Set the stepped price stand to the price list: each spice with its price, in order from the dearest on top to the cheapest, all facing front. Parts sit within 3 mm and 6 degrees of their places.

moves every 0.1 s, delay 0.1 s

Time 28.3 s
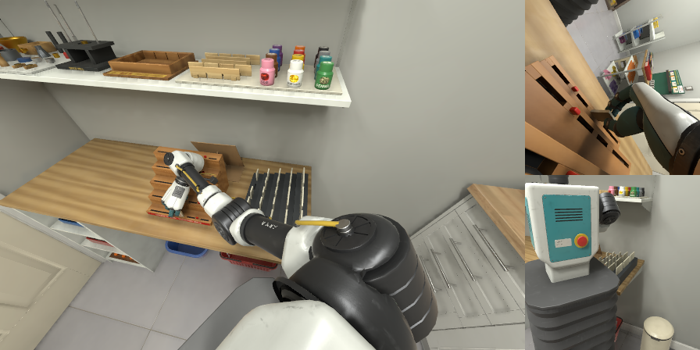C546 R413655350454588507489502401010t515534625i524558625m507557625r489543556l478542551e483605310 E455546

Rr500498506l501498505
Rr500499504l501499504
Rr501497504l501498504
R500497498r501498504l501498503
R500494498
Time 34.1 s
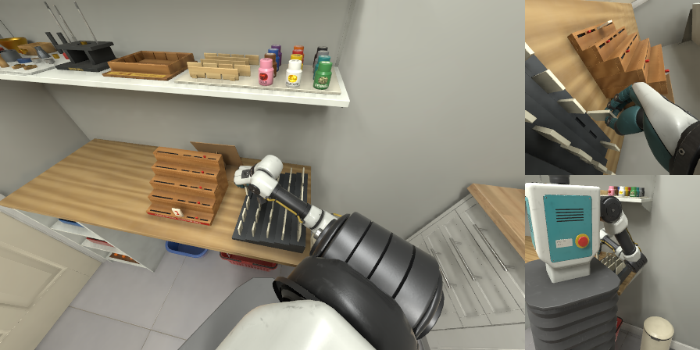C546 R482644376504589545400500507002t515539624i524555626m506556625r490540560l479540554e560620303 E455546

R459461482499469501500
R457463480499468501500
R455470479499466501500r500501499l500501499
R451478480500465501500
R448488482500466500500
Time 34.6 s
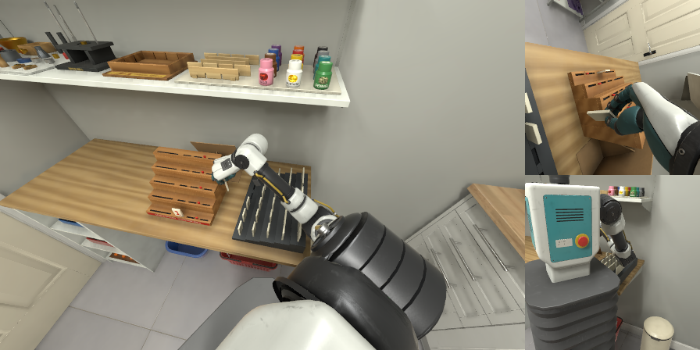C546 R461627368480589540410499456002t515539624i524555626m506556625r490541557l479540552e542619313 E455546

R445495485500466500500r500501499l500501499
R443503489500467500500
R444509493501468500500
R450515497501472500500
R458517500501476500500
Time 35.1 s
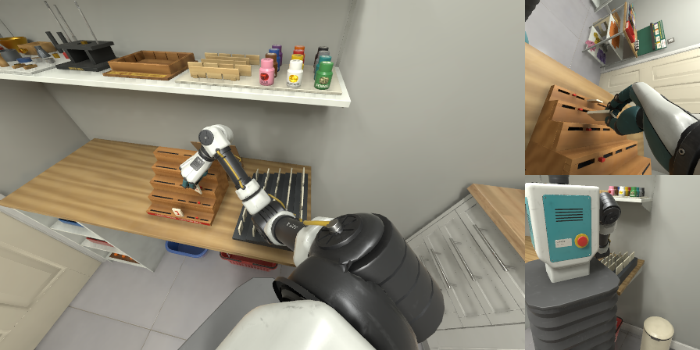C546 R434627361461589523449499414002t515539624i524555626m506556625r490542556l478542551e505614315 E455546

R466519502501481500500
R471519503501484500500
R479517502501489500500
R487513501500494500500
R495508499
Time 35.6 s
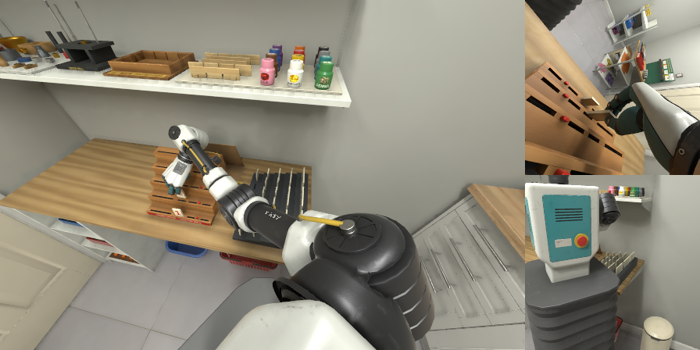C546 R417636362455589510479500402002t515539624i524555626m506556625r490542556l478542550e485599318 E455546

hold
hold
hold
hold
hold
